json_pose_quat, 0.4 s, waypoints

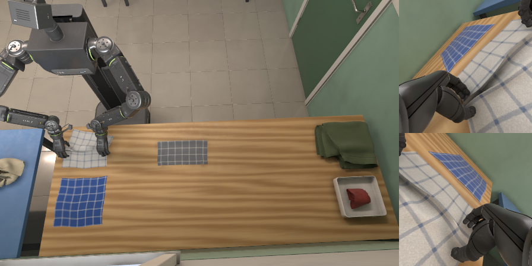R 456 -118 792, 0 0 -100, 100 2 0, 50, tips 12 8 104, 17 71 105, 3 71 105, -11 71 102, -23 73 92. L 463 97 792, 0 0 -100, -99 11 0, 24, tips 13 -23 104, 17 -59 105, 3 -60 105, -11 -55 102, -23 -57 92. Base. Camera 967 634 2217, -38 2 -92, 4 100 0
{"right": {"position": [0.456, -0.118, 0.792], "rotation": [0.000, 0.699, 0.715, -0.002], "gripper": 0.050, "thumb": [0.012, 0.008, 0.104], "index": [0.017, 0.071, 0.105], "middle": [0.003, 0.071, 0.105], "ring": [-0.011, 0.071, 0.102], "little": [-0.023, 0.073, 0.092]}, "left": {"position": [0.463, 0.097, 0.792], "rotation": [0.001, 0.666, -0.746, 0.000], "gripper": 0.024, "thumb": [0.013, -0.023, 0.104], "index": [0.017, -0.059, 0.105], "middle": [0.003, -0.060, 0.105], "ring": [-0.011, -0.055, 0.102], "little": [-0.023, -0.057, 0.092]}, "base": [0.000, 0.000, 0.000]}

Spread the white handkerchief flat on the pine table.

{"right": {"position": [0.455, -0.117, 0.789], "rotation": [-0.001, 0.700, 0.715, -0.001], "gripper": 0.018, "thumb": [0.014, 0.031, 0.101], "index": [0.017, 0.058, 0.104], "middle": [0.003, 0.063, 0.105], "ring": [-0.011, 0.063, 0.102], "little": [-0.023, 0.065, 0.092]}, "left": {"position": [0.461, 0.098, 0.790], "rotation": [0.000, 0.666, -0.746, 0.000], "gripper": 0.027, "thumb": [0.013, -0.020, 0.104], "index": [0.018, -0.059, 0.105], "middle": [0.003, -0.059, 0.105], "ring": [-0.011, -0.059, 0.102], "little": [-0.023, -0.061, 0.092]}}
